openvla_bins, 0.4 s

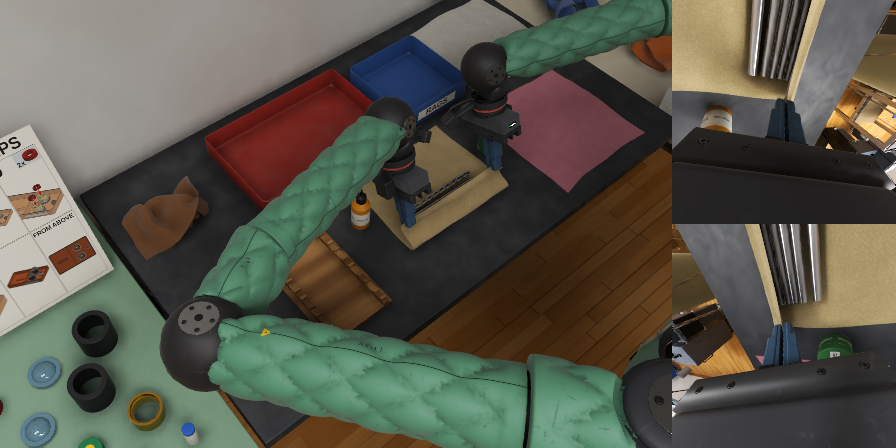R 313 -122 1370, 21 77 60, -58 -39 71, 2. L 134 -10 1288, 21 77 60, 59 39 -71, 2. Base. Camera 1091, 0 -59 -81

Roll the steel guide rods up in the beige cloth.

127 127 129 129 128 128 6 127 127 129 128 128 128 0 128 128 128
